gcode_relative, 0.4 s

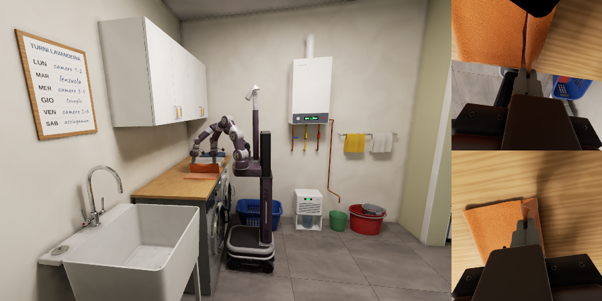R 553 -26 989, 25 -1 -97, -2 -100 0, 4. L 338 -24 989, 1 -1 -100, -2 -100 1, 5. Base. Camera -97 1814 1484, 17 -97 -19, -99 -16 -3

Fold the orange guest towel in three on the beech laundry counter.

T1 G91 G1 X0.4 Y53.2 Z-6.8 A0.1 B0.4 C0.5 S3.5
T2 G91 G1 X0.7 Y52.7 Z-7.1 A-0.1 B0.4 C0.4 S0.0
